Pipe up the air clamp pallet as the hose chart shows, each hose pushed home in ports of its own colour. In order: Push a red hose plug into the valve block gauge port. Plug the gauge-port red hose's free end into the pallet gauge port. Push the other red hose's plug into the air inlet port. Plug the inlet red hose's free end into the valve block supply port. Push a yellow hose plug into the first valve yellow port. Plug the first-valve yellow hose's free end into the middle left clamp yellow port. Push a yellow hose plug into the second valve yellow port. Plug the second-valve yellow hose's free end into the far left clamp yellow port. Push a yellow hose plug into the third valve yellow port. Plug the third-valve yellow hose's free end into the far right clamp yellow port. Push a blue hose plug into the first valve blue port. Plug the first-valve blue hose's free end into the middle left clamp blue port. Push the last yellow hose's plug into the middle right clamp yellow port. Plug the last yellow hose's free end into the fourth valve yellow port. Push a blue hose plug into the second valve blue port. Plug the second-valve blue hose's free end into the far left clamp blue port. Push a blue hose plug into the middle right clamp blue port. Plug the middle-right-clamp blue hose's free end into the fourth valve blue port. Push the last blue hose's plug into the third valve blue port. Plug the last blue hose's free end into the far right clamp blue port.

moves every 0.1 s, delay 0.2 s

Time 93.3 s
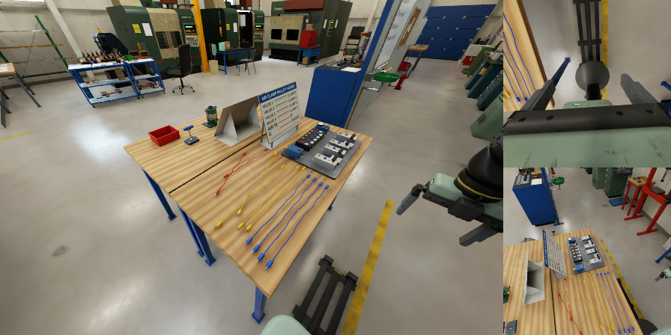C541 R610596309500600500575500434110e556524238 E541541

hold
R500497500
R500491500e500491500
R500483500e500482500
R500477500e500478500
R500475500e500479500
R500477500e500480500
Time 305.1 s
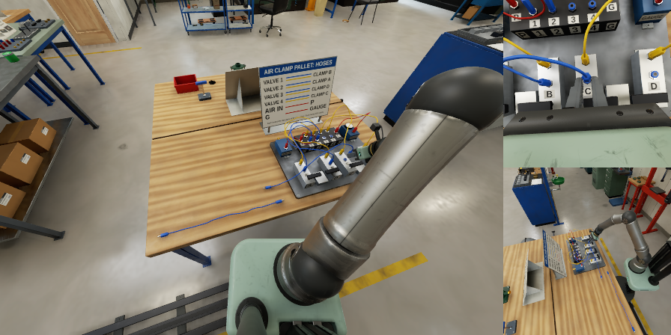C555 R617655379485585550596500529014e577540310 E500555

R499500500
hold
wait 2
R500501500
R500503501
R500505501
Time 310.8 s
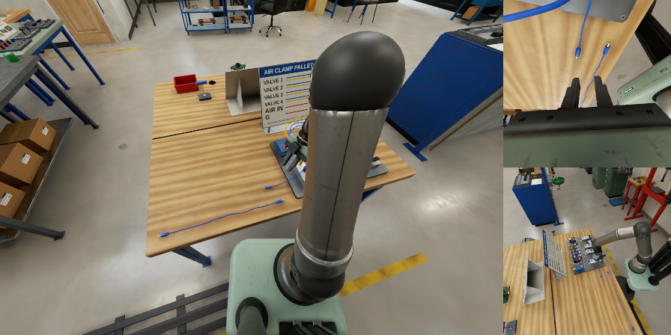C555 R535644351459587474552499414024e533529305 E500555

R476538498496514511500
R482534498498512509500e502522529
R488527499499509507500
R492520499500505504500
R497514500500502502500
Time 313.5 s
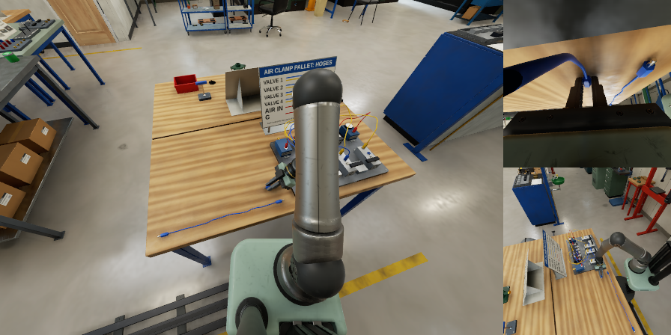C555 R521679349434573485522500403014e535552335 E500555

R514472508502493493500
R520467512503489490500
R525463515504487488500e488479474
R529461519505485486500
R531460520506484485500
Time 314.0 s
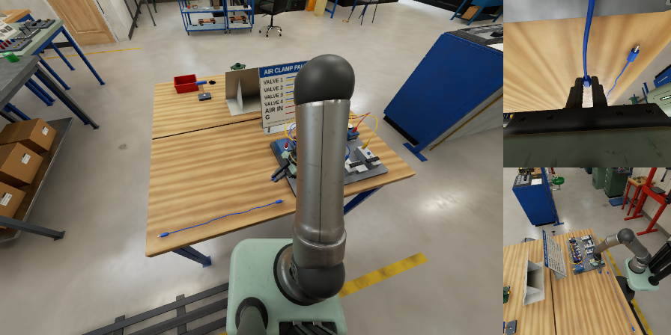C555 R528664354446582481535501406014e533542325 E500555

R532459521508484486500
R532459522509484486500
R533460523510483486500
R534462525510483487500
R536465527511484488500
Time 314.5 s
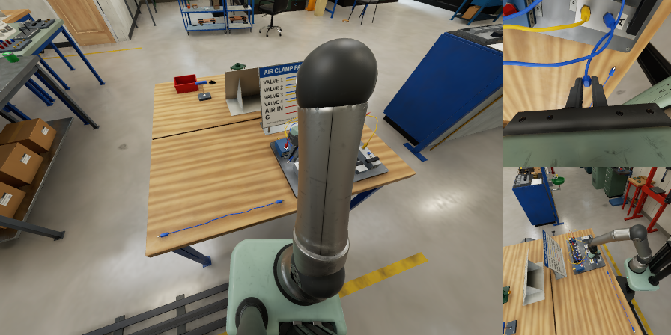C555 R546641365476595482561501421014e530533311 E500555

R537468528512484488500
R539475530513484489500
R541482533514484490500
R543489535514484491500
R544494536515484492500
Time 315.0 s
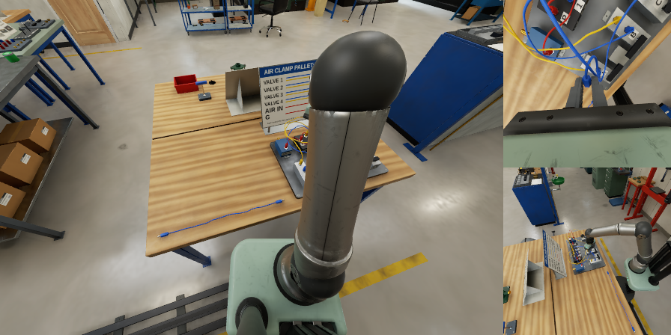C555 R566624381500600501583500444014e532529305 E500555

R545498537516484493500
R545500537516483494500
R543504537516483495500
R541509536517484496500
R537516533517484497500
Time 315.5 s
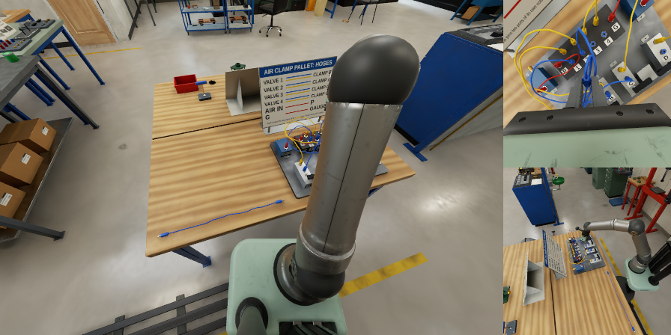C555 R591622401508595530596500473014e541532310 E500555

R533523530518484498500e543515511
R526533525518484499500
R519539519517485500500
R513541513515487501500
R507540508512488502500
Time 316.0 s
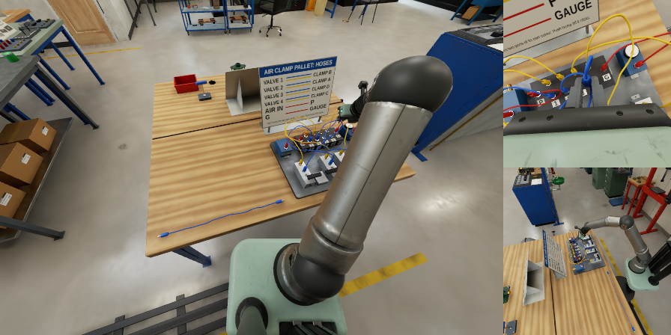C555 R608634417498581559600499504014e563540317 E500555

R502535504509491502500
R500529502507495502500
R499522501
R499515501501499501500
R499507500
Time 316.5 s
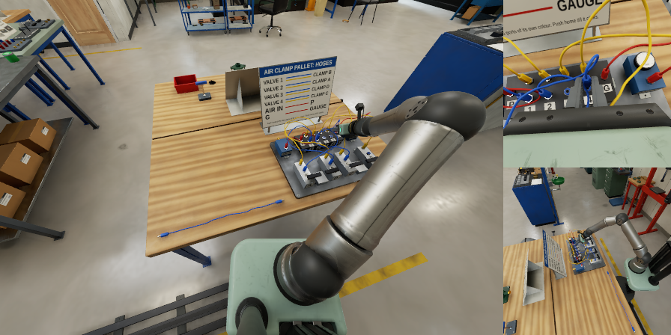C555 R611653421486569571598500520014e589553317 E500555

hold
hold
hold
R500501500
R499503501
R499504501
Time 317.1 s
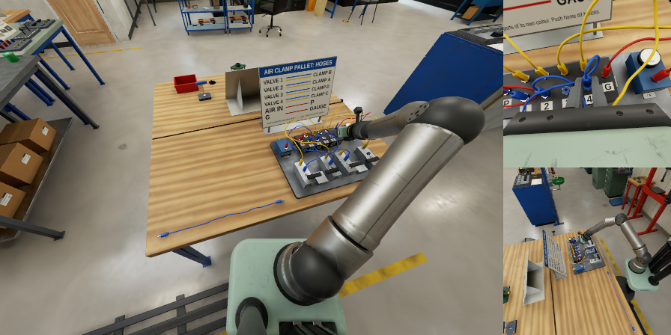C555 R611656421485568571598500520014e592556317 E500555

R499505501
R500505500
R500506500
R500506500
R500506500
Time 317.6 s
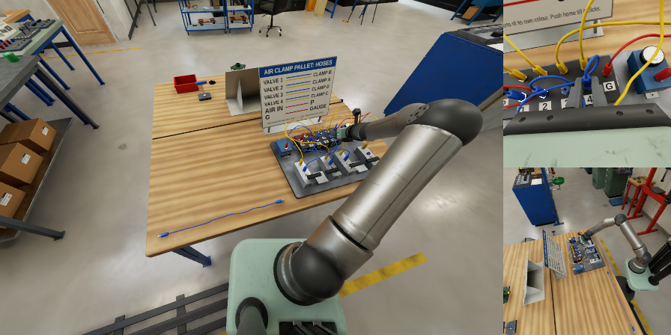C555 R611658421485568571598500520014e593557317 E500555

R500507499
R500508498
R500509498
R500510498
R500510498
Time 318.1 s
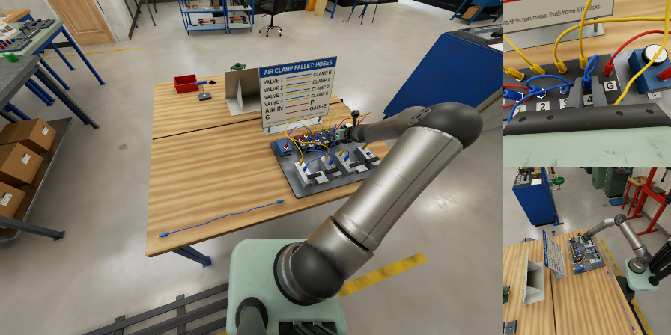C555 R611660422485568572598500520014e595559317 E500555

R500512498
R500514498e500506505
R500516498e500506506
R500515498
R500501500499500500500
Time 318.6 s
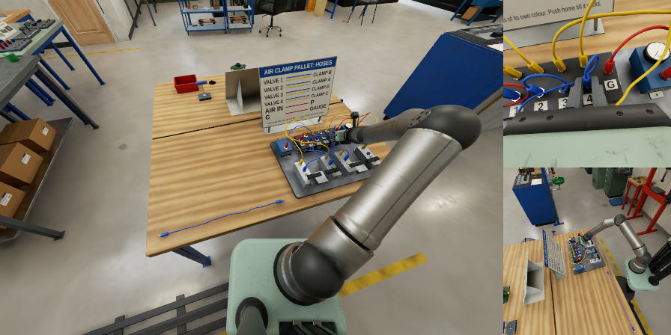C555 R611662422485567573598500520014e596560318 E500555

hold
R500501499
hold
hold
hold
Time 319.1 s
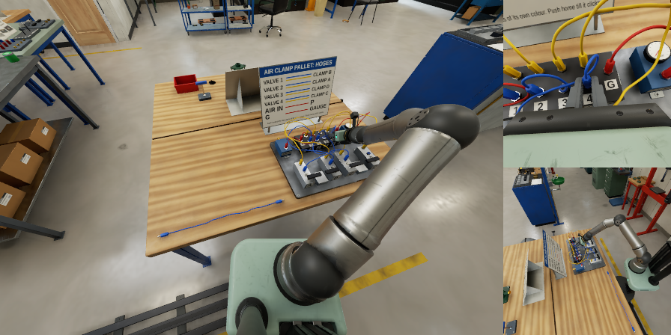C555 R610662422485567572598500520014e596560318 E500555

R500501499499500500511
R500501498
R500500499
hold
R500498499
R501494495
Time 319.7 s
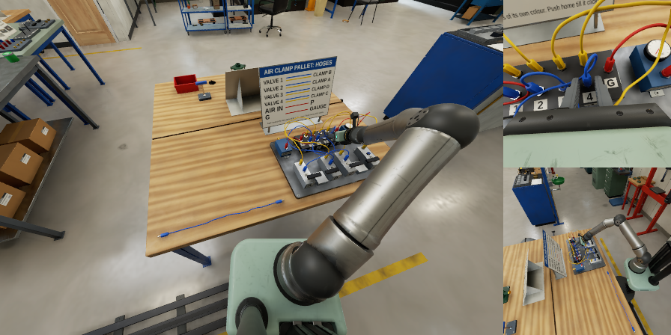C555 R611662421485568572598500520025e595560318 E500555

R502488491499500500500
R502482488498499500500
R501476487497496499500
R499470486494494498500
R496466486491491497500
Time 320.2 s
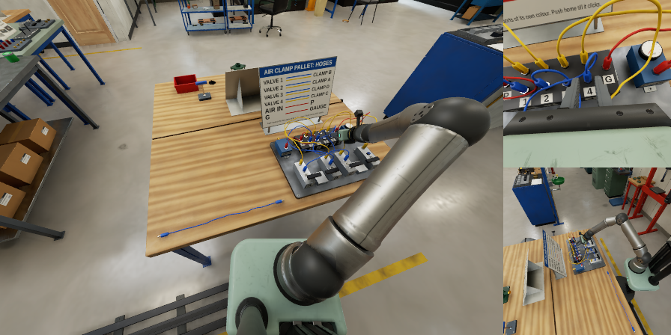C555 R611656417484569570598500522025e593555316 E500555

R492464486488488496500
R489465483485486495500
R483467480484485494500
R478471476484485493500
R474478472485484491500
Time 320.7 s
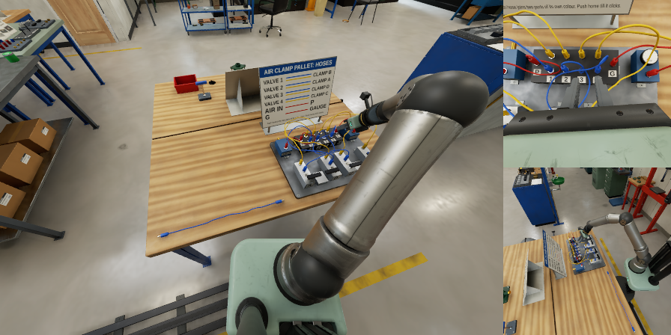C555 R607637408477583550591500542025e578544314 E500555

R471485469485484490500
R469491466486484490500
R468495465486484489500
R468498465487484488500
R467500465488484488500
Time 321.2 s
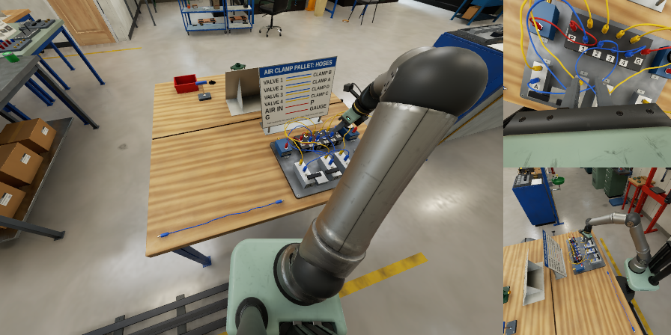C555 R592628391483597520575499566025e562534309 E500555

R467501465488484487500
R468502465489484486500
R468503466490484485500
R469505467491484485500
R471510470492484485500
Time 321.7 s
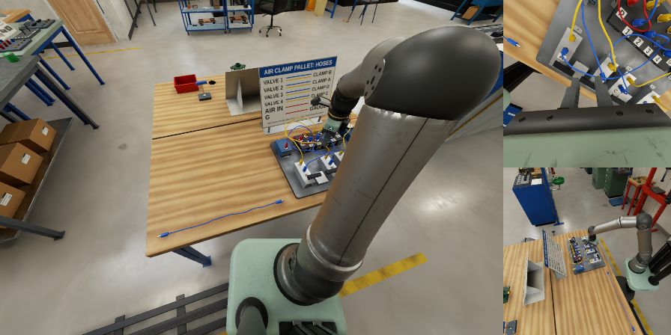C555 R575628372506600497552499585025e548527299 E500555

R473515471493484485500
R474520473494484484500
R476524475495485483500
R476527476496485483500
R476527476497485484500
